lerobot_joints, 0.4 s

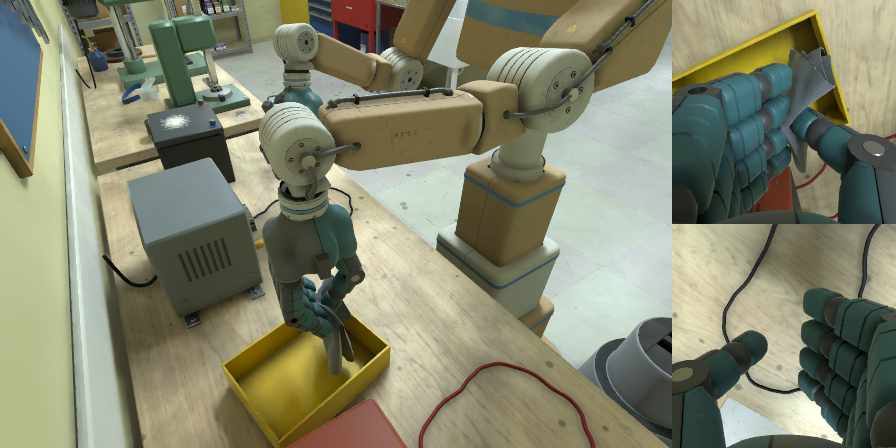R joints 18 10 102 22 -107 72, 516 -206 1041, 17 20 -96, 51 -86 -9, 30, tips 0 -29 180, 43 26 183, 14 26 183, -14 26 183, -43 26 183. L joints 55 7 43 11 -96 -2, 674 184 1049, 0 0 -100, -98 19 0, 0, tips 0 19 180, 43 -4 184, 14 -4 184, -14 -4 184, -43 -4 184. Torso joints 747. Camera 823 552 1514, -36 -69 -63, -87 50 -6
{"right_j1.pos": 17.9, "right_j2.pos": 9.7, "right_j3.pos": 102.4, "right_j4.pos": 22.0, "right_j5.pos": -106.9, "right_j6.pos": 72.1, "right_grip.pos": 19, "right_thumb_x.pos": 0.0, "right_thumb_y.pos": -29.3, "right_thumb_z.pos": 180.4, "right_index_x.pos": 42.7, "right_index_y.pos": 26.4, "right_index_z.pos": 183.1, "right_middle_x.pos": 14.2, "right_middle_y.pos": 26.4, "right_middle_z.pos": 183.1, "right_ring_x.pos": -14.2, "right_ring_y.pos": 26.4, "right_ring_z.pos": 183.1, "right_little_x.pos": -42.7, "right_little_y.pos": 26.4, "right_little_z.pos": 183.1, "left_j1.pos": 55.4, "left_j2.pos": 7.3, "left_j3.pos": 42.5, "left_j4.pos": 11.4, "left_j5.pos": -95.7, "left_j6.pos": -1.5, "left_grip.pos": 0, "left_thumb_x.pos": 0.0, "left_thumb_y.pos": 18.6, "left_thumb_z.pos": 180.2, "left_index_x.pos": 42.7, "left_index_y.pos": -3.7, "left_index_z.pos": 183.5, "left_middle_x.pos": 14.2, "left_middle_y.pos": -3.7, "left_middle_z.pos": 183.6, "left_ring_x.pos": -14.2, "left_ring_y.pos": -3.7, "left_ring_z.pos": 183.6, "left_little_x.pos": -42.7, "left_little_y.pos": -3.6, "left_little_z.pos": 183.5, "t1.pos": 746.8}

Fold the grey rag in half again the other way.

{"right_j1.pos": 17.9, "right_j2.pos": 9.7, "right_j3.pos": 102.4, "right_j4.pos": 22.0, "right_j5.pos": -106.9, "right_j6.pos": 72.1, "right_grip.pos": 19, "right_thumb_x.pos": 0.0, "right_thumb_y.pos": -30.0, "right_thumb_z.pos": 180.5, "right_index_x.pos": 42.7, "right_index_y.pos": 26.5, "right_index_z.pos": 183.1, "right_middle_x.pos": 14.2, "right_middle_y.pos": 26.5, "right_middle_z.pos": 183.1, "right_ring_x.pos": -14.2, "right_ring_y.pos": 26.5, "right_ring_z.pos": 183.1, "right_little_x.pos": -42.7, "right_little_y.pos": 26.5, "right_little_z.pos": 183.1, "left_j1.pos": 54.8, "left_j2.pos": 7.2, "left_j3.pos": 43.7, "left_j4.pos": 11.3, "left_j5.pos": -96.2, "left_j6.pos": -1.5, "left_grip.pos": 0, "left_thumb_x.pos": 0.0, "left_thumb_y.pos": 11.0, "left_thumb_z.pos": 177.7, "left_index_x.pos": 42.7, "left_index_y.pos": -0.8, "left_index_z.pos": 182.5, "left_middle_x.pos": 14.2, "left_middle_y.pos": -0.8, "left_middle_z.pos": 182.5, "left_ring_x.pos": -14.2, "left_ring_y.pos": -0.8, "left_ring_z.pos": 182.5, "left_little_x.pos": -42.7, "left_little_y.pos": -0.8, "left_little_z.pos": 182.5, "t1.pos": 746.8}
